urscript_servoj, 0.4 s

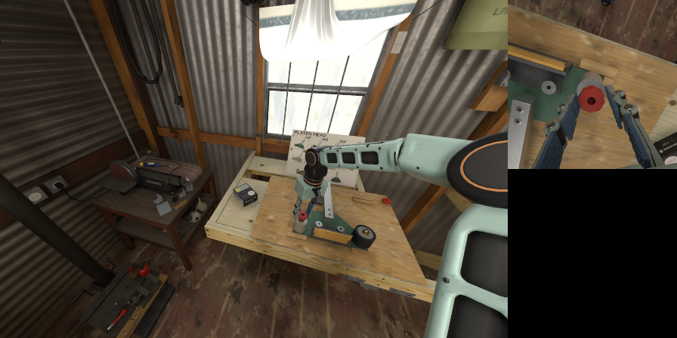R joints 6 42 49 95 -36 59 6, 493 253 130, 1 2 -100, -75 66 1, 45. Torso joints 413. Base. Camera -6 181 688, 69 43 -58, 53 -85 0
servoj([0.1013, 0.7408, 0.8559, 1.6502, -0.6199, 1.0232, 0.0997])
rq_move(172)
set_torso([0.413])
set_base([0.000, 0.000, 0.0000])

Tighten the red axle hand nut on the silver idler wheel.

servoj([0.2015, 0.8464, 1.0461, 1.6469, -0.7917, 1.1102, -0.6782])
